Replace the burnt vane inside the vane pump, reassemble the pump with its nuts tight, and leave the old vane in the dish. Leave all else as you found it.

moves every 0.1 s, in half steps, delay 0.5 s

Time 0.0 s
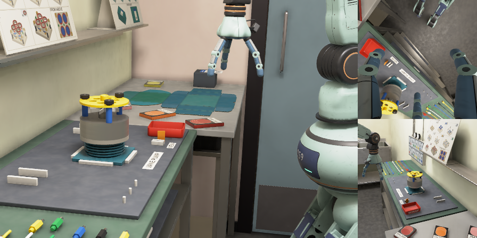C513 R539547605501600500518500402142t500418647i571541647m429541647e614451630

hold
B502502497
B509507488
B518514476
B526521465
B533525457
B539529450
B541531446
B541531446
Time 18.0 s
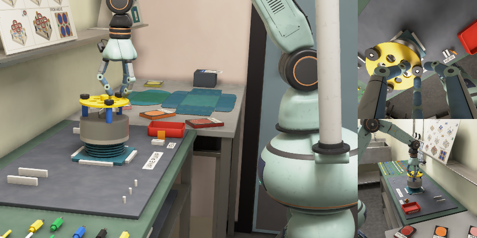C513 R460564599500600500598500522034t500475647i522512646m478512646e538464600

R500500500500494500500t500505500i496498500m504498500
R500500500500480500500t500501500i496498500m500499500
R500500500500442500500t500503499i498499499m503498499
R502500499500404500500t500508496i493495496m509495495
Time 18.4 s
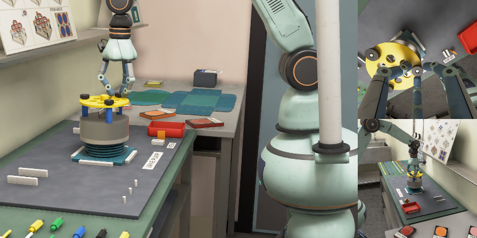C513 R460564599500600500598500522026t500480647i518510646m482511646e538464600

R502500499502384499500t500512494i488492493m514493493
R500500500502382499500t500514494i486491492m516492492
R500500500500380500500t500513494
R500500500500382500500m514491492
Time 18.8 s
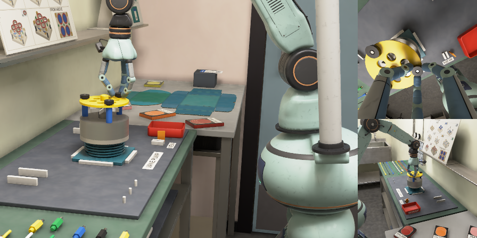C513 R460564599500600500591500542023t500481647i516510647m482510647e538464600

R501498502500382500500
R501498502502380499500
R500500500503380501500
R500500500500382500500
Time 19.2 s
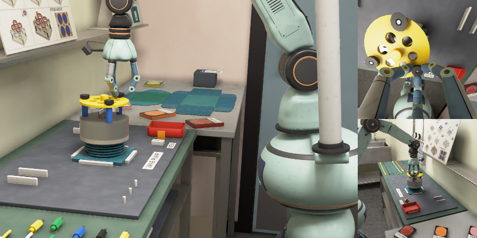C513 R460564599500600500536500593020t500483647i516509646m484510646e538464600

R501498502500382500500
R501500502500382500500
R500500500502380499500
R498498501502378499500
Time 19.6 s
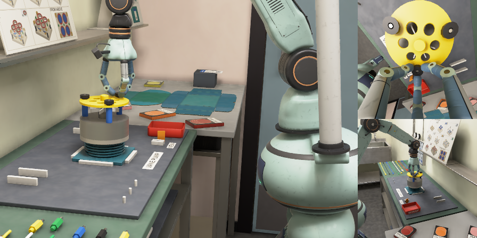C513 R460564599500600500449500586020t500482647i516509646m484510646e538464600

R498498501500382500500
R498500501501380502500m513490492
R500500500501380502500
R500498500502380499500
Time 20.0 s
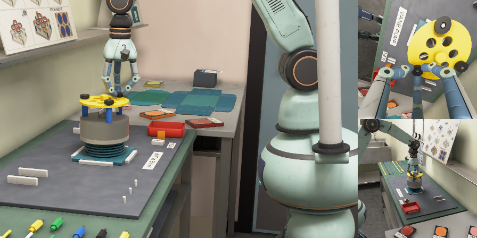C513 R460564599500600500401500514020t500483647i516509646m484510646e538463600

R498498501502380499500
R498500501500380500500
R500500500500382500500
R499498498503380501500
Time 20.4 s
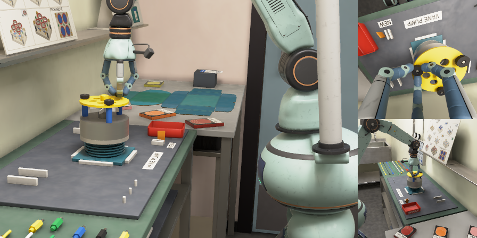C513 R460564599500600500427500431020t500482647i516509646m484510646e538464600

R499498498503380501500
R500500500500380500500
R500500500500382500500
R499498498500388500500
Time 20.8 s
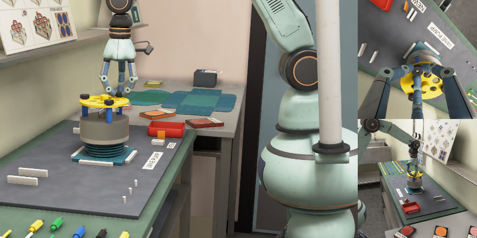C513 R460564599500600500509500400020t500483647i515509646m484510646e538464600

R499498498500430500500
R500500500500474500500
hold
hold
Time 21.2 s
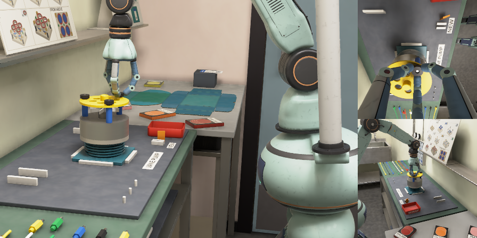C513 R460564599500600500583500444020t500482647i515509646m484509646e538464600

Rt500510496i490494495m510492495
R499500498500502500500t500503499i496498499m504497499
R499500498500510500500t500499500i501501500m499501500
R500500500500522500500t500497500i503501500m497501500
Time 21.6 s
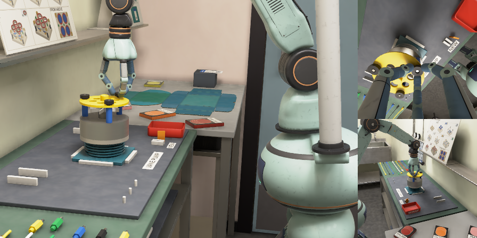C513 R460564599500600500599500485020t500482647i515509646m484509646e538464600

R500500500500560500500t500495499i504502499m496502499
R500500500500598500500t500493500i505503500m494502500
R500500500498614501500t500495500m497502500
R500500500498618501500t500498500
R500500500500620500500i501501500
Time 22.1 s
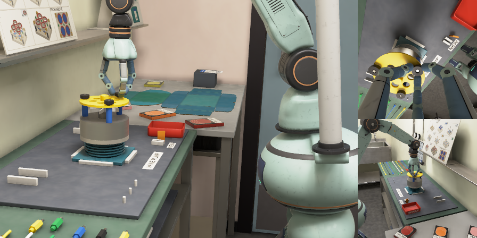C513 R460564599500600500597500476024t500481647i517509646m482511647e538464600

R500500500499618498500
R500500500497620499500
R500500500498620501500
R500500500500618500500
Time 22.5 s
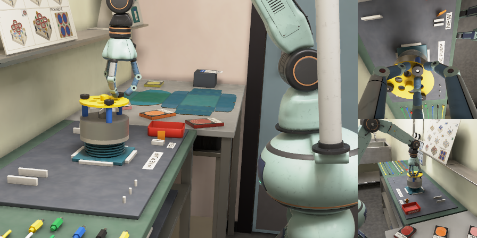C513 R460564599500600500560500420034t500475647i521512646m478513646e538463600

R500500500500618500500
R500500500498620501500
R500500500498620501500
R500500500498618501500
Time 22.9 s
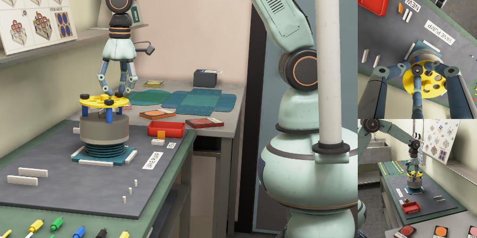C513 R460564599500600500463500407034t500475646i522512646m478513646e538463600

R500500500500620500500
R500500500499618498500
R500500500498618501500
R500500500498620501500
